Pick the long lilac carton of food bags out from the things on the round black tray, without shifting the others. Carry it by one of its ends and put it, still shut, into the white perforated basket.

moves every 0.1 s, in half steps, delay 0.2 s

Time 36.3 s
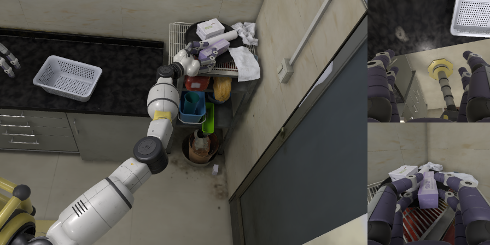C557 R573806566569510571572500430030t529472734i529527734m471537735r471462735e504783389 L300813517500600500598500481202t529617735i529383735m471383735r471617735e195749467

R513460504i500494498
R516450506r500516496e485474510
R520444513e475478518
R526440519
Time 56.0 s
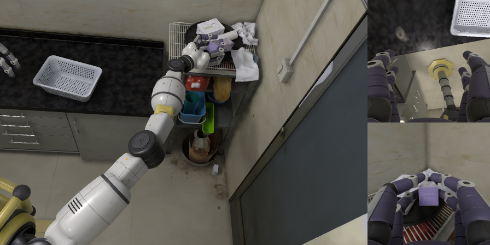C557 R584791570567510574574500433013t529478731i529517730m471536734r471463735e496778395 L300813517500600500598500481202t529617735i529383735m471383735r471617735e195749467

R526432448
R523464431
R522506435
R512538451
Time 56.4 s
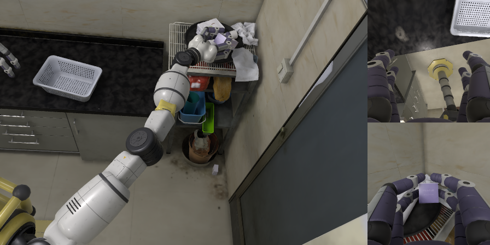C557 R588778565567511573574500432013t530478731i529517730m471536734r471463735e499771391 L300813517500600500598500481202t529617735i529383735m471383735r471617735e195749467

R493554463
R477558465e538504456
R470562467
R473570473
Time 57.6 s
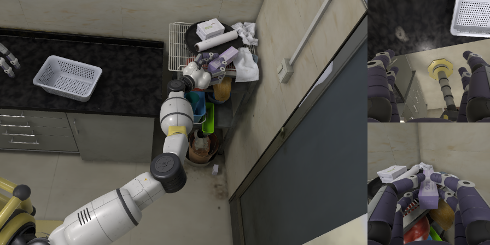C557 R585805545567510573574500433013t530478731i529517730m471536734r471463735e521774367 L300813517500600500598500481202t529617735i529383735m471383735r471617735e195749467

R519502485
hold
hold
L500500500
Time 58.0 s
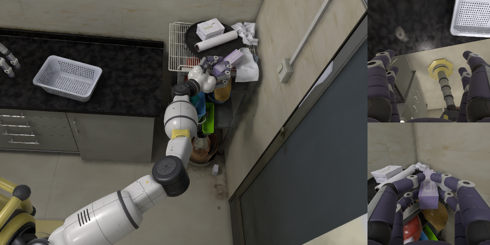C557 R591805540567510574574500433013t530478731i529517730m471536734r471463735e523772363 L300813517500600500598500481202t529617735i529383735m471383735r471617735e195749467

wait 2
R501500499
hold
R501500499
hold
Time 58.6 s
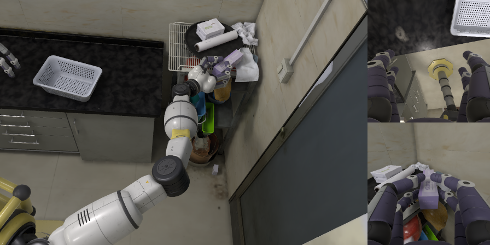C557 R591805540567510574574500433013t530478731i529517730m471536734r471463735e523772363 L300813517500600500598500481202t529617735i529383735m471383735r471617735e195749467

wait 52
R506478505e492484509
R510454512
R515434519
R518426525
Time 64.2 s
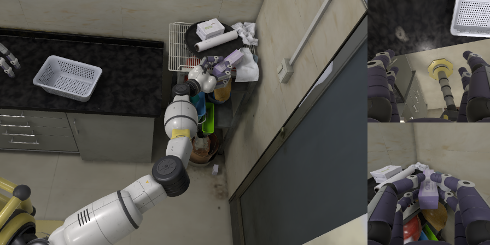C557 R591804540567510573574500433013t530478731i529517730m471536734r471463735e523771364 L300813517500600500598500481202t529617735i529383735m471383735r471617735e195749467

R523422535
R521420542e457476547
R506424546e448478556
R488428551
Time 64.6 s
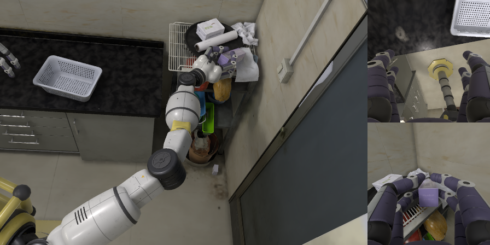C557 R596787547567511574574500433013t530478731i529517730m471536734r471463735e515765372 L300813517500600500598500481202t529617735i529383735m471383735r471617735e195749467

R474442558
R468458561
R470474556
R476484546
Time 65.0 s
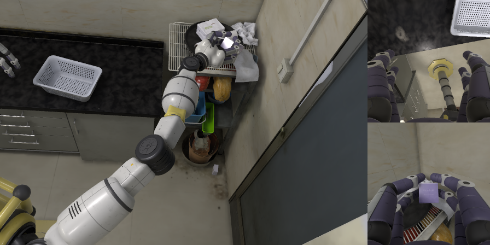C557 R595774557566512574574500433013t530478731i529517730m471536734r471463735e506763382 L300813517500600500598500481202t529617735i529383735m471383735r471617735e195749467

R488492527
hold
hold
hold
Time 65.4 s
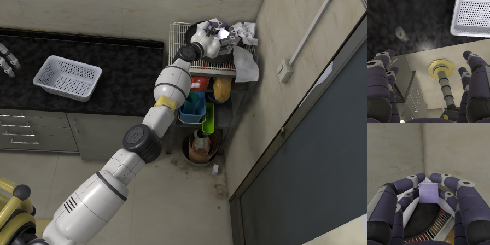C557 R590770567567512573574500433013t530478731i529517730m471536734r471463735e494768394 L300813517500600500598500481202t529617735i529383735m471383735r471617735e195749467

hold
hold
R499498501
R497498503
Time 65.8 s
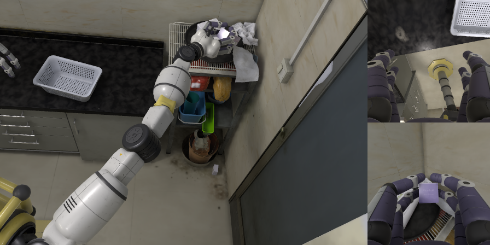C557 R590770567567511573574500433013t530478731i529517730m471536734r471463735e494768394 L300813517500600500598500481202t529617735i529383735m471383735r471617735e195749467

hold
hold
hold
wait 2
R511522483
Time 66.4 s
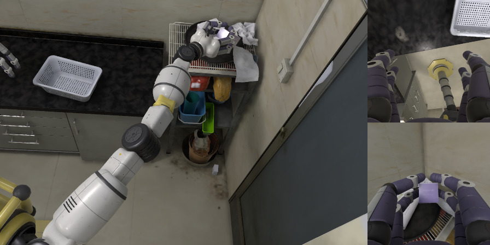C557 R589770567567511573574500433013t530478731i529517730m471536734r471463735e493768394 L300813517500600500598500481202t529617735i529383735m471383735r471617735e195749467

R517548470
R506566500
R480574542
R465574549
